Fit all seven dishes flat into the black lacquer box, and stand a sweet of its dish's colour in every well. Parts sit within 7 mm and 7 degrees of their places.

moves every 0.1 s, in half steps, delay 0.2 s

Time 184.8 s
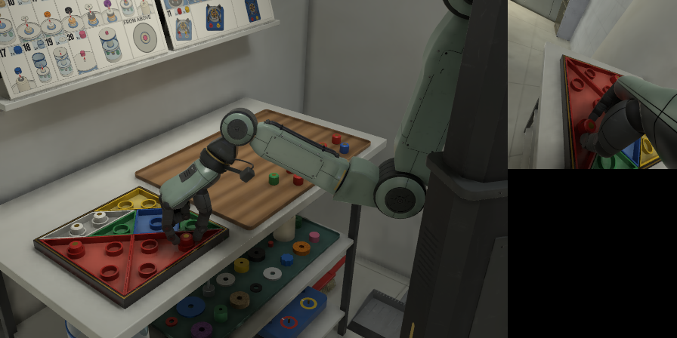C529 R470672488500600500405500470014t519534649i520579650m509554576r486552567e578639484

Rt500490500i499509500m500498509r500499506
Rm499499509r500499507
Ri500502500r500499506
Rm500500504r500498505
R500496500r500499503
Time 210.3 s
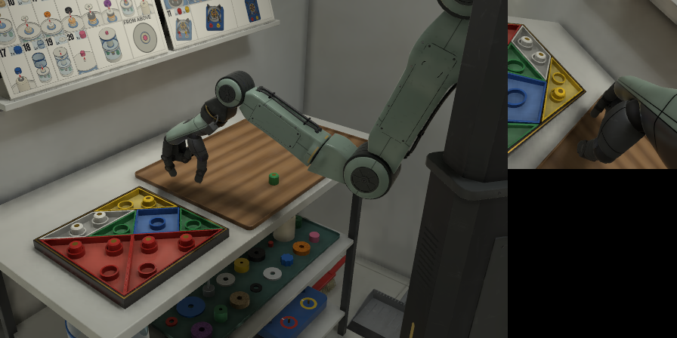C529 R467663543499600500408499539031t519522649i520591650m508552589r486549580e568636496

R604500572499508497500
R603500574499506497500
R604502572501506498500
R604502572501508498500
R603502571501508498500
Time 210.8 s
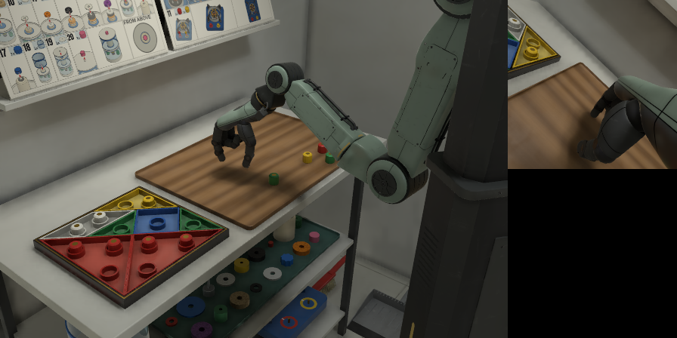C529 R495663563499600499411500545031t519522649i520591650m508552589r486549580e580638496

R602500573501508498500
R603500574499508497500
R604500572499506497500
R603502571501506498500
R603500571501508498500
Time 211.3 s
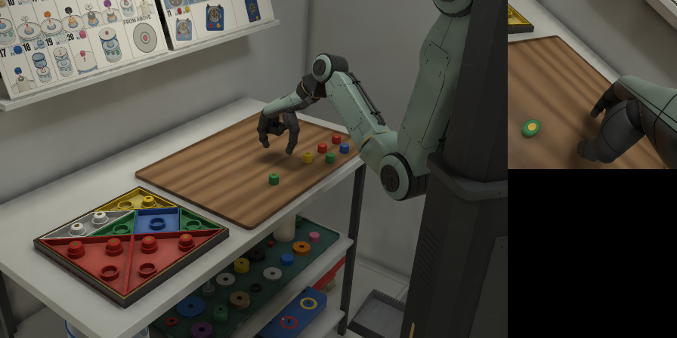C529 R524663583499600500414499552031t519522649i520591650m508552589r486549580e586638499

R594502567501508498500
R582504559501506498500
R555512538
R527518521501502498500
R510516507
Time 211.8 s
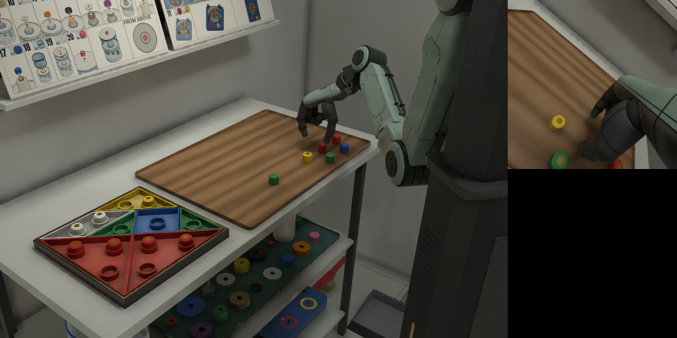C529 R551664601499600500418499557031t519522649i520591650m508552589r486549580e591636508

hold
hold
hold
R500516500t500504500i500496500
R500532500t500505500i500495500
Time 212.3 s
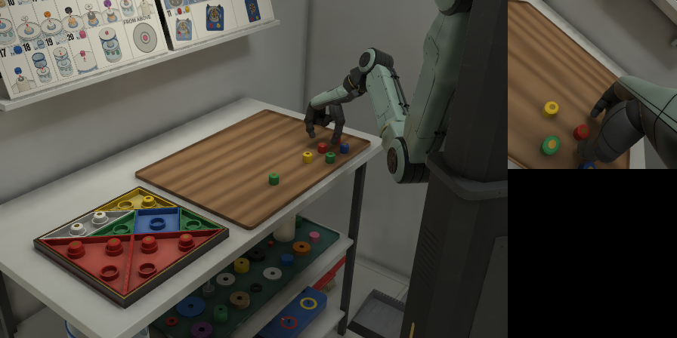C529 R555667604499600500418500557031t519522649i520591650m508552589r486549580e591636510

R501530498t500505500i500495500
R500518500t500505500i500495500
R500510500t500505500i500495500
R500504500i500494500
Rt500505500i500494500
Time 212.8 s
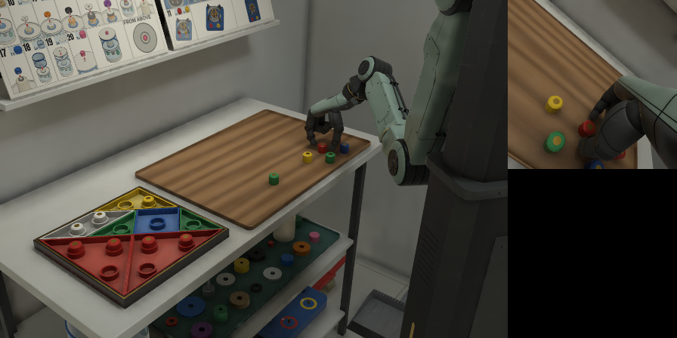C529 R555673604500600500418500557023t519527649i520586650m508552589r486549580e592637508

Rt500505500i500494500
Rt500505500i501494500
Rt500505500i501494500
Rt500501500i500498500
Rt500504499i500495499m500500499r500500499
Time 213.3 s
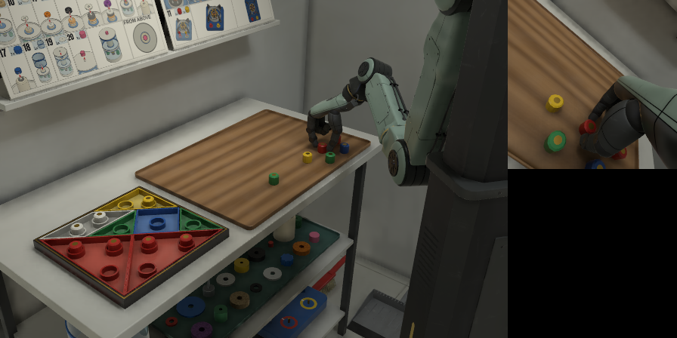C529 R555673604500600500418500557012t520534649i520578650m508552589r486549580e592637508

Rt501508497i501492497m500500496r500500496
R500498500t501511497i502489497
R500482500m500500496r500500496
R496462495t500511497m500500496r500500497
R477454475t501511497r500500497
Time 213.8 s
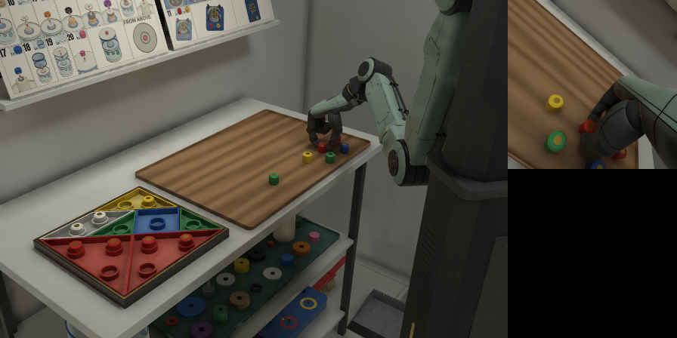C529 R555673604500600500418500557010t520535649i521576650m508553586r486549576e592637508

R456454450m501500496r500500497
R439468427i501489497m501500496r500501497
R426486412
R422496407t501510498m500500496r500501497
R422498407
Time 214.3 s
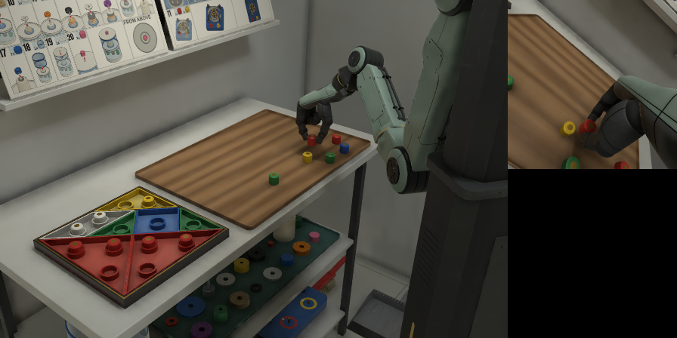C529 R544662591500600500418500557010t520535648i521576650m509553580r486549572e590638502

R422500407m500501497r500501497
R422502407
R424502408
R424500411
R425500414
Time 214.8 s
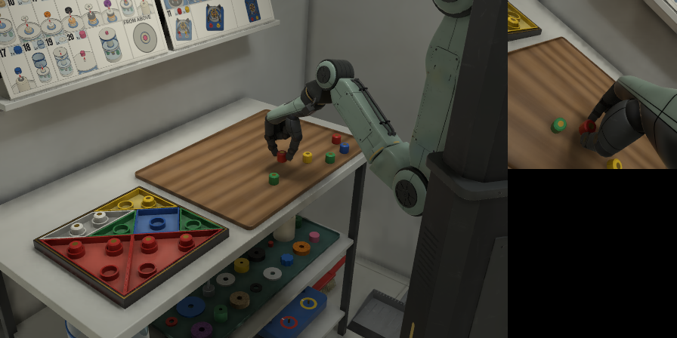C529 R522662565500600501418500558010t520535649i521576650m509554576r486551568e591640487

R425500414
R424500413
R424500411
R424500411
R423500410
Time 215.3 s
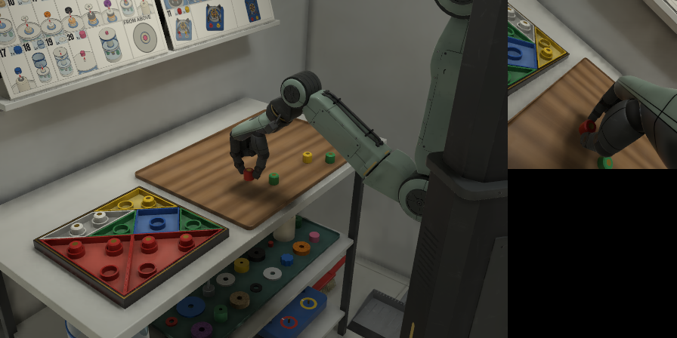C529 R500662541500600501418500558011t520535649i521576650m509554576r486551568e593640482

R421500409
R421500409
R422500407
R422500407
R422498407
